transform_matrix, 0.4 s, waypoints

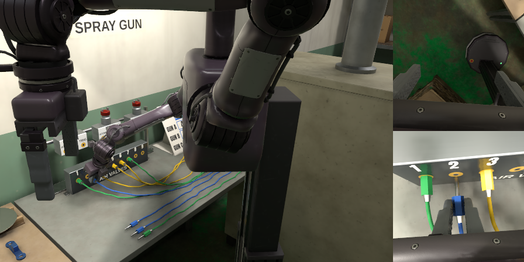R 510 -447 69, 36 -35 -87, -70 -71 0, 16. L 331 390 604, 0 0 -100, 0 -100 0, 110. Base. Camera 170 815 846, -8 -91 -40, -100 7 3
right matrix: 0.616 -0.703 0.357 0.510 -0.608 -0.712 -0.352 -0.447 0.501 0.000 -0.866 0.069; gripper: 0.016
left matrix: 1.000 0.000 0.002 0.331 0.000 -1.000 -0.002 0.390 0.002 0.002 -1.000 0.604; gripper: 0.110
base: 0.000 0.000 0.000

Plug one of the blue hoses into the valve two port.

right matrix: 0.616 -0.702 0.357 0.520 -0.608 -0.712 -0.351 -0.456 0.501 0.000 -0.866 0.069; gripper: 0.000
left matrix: 1.000 0.000 0.001 0.331 0.000 -1.000 -0.002 0.390 0.001 0.002 -1.000 0.605
